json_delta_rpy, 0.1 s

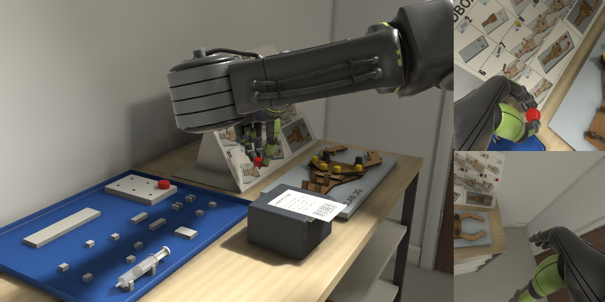R 381 -138 362, 0 0 -100, 100 0 0, 96, tips 15 -12 123, 21 106 124, 4 106 125, -13 107 122, -28 104 102. L 452 322 92, 0 0 -100, -98 -22 0, 18, tips 15 -30 124, 24 -61 125, 7 -64 125, -10 -42 56, -22 -42 51. Base. Camera -465 675 450, 90 -28 -33, -29 -96 0

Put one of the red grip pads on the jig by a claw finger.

{"left": {"position": {"x": 10.7, "y": -21.2, "z": -0.5}, "rotation": {"roll": 0.2, "pitch": -0.1, "yaw": -1.9}, "grip": 0.03}}
